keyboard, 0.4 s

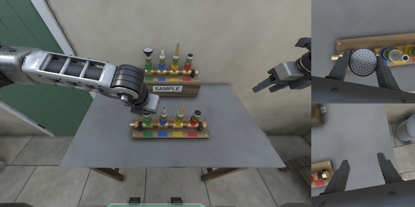R 415 272 309, 0 94 34, 100 0 0, 54. L -36 342 264, 11 93 36, 95 1 -31, 46. Base. Head 0 49. Camera 495, 0 76 66, 100 0 0

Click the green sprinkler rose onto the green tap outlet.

L> d1 r4 x10
